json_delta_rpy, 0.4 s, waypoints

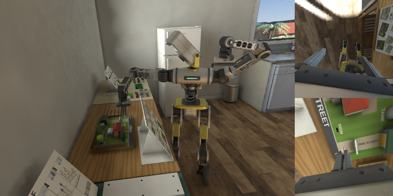R 230 -522 871, -1 0 -100, 33 -94 0, 5. L 289 181 1208, 0 0 -100, 0 -100 0, 110. Base. Camera 1429 -10 1540, -89 -23 -39, -23 97 -5

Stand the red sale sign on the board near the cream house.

{"right": {"position": {"x": 56.1, "y": 29.0, "z": -7.8}, "rotation": {"roll": 0.1, "pitch": -0.2, "yaw": 0.0}, "grip": 0.00}, "left": {"position": {"x": 0.0, "y": 0.0, "z": -0.3}}}
